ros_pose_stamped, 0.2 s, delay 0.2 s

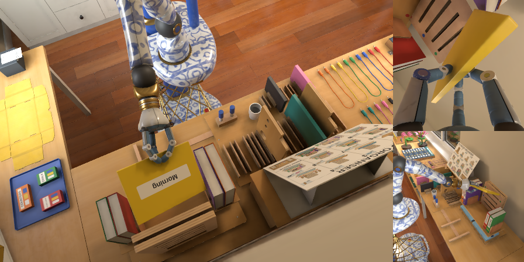R 638 -225 418, 93 -19 -32, 37 36 86, 9, tips 0 -21 146, 6 5 142, -7 5 142. Base. Camera 929 -170 1129, -42 9 -90, 39 92 -9
pose: {position: {x: 0.6379, y: -0.2247, z: 0.4177}, orientation: {x: 0.503, y: 0.639, z: 0.261, w: 0.520}}
gripper: {position: 0.0089}
thumb: {thumb_x: 0.0000, thumb_y: -0.0205, thumb_z: 0.1459}
index: {index_x: 0.0065, index_y: 0.0048, index_z: 0.1420}
middle: {middle_x: -0.0074, middle_y: 0.0046, middle_z: 0.1421}
base: {forward: 0.0000, left: 0.0000, turn_left: 0.000}

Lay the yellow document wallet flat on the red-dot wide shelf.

pose: {position: {x: 0.5890, y: -0.2389, z: 0.3289}, orientation: {x: 0.511, y: 0.559, z: 0.331, w: 0.563}}
gripper: {position: 0.0000}
thumb: {thumb_x: 0.0000, thumb_y: 0.0057, thumb_z: 0.1304}
index: {index_x: 0.0053, index_y: -0.0091, index_z: 0.1373}
middle: {middle_x: -0.0050, middle_y: -0.0105, middle_z: 0.1365}
base: {forward: 0.0000, left: -0.0002, turn_left: 0.000}
